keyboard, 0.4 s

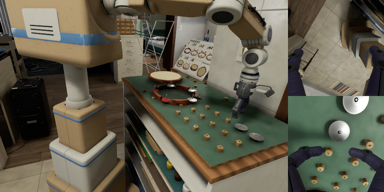R 390 343 615, -1 100 0, -71 0 -70, 45, tips 0 -31 130, 0 30 130. L -465 46 1188, 0 100 0, 88 0 -47, 126, tips 0 75 146, 0 -74 147. Base. Camera 1290, 1 40 92, 100 -3 0

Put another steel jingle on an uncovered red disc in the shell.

R> d9 f19 s18 e1 x1
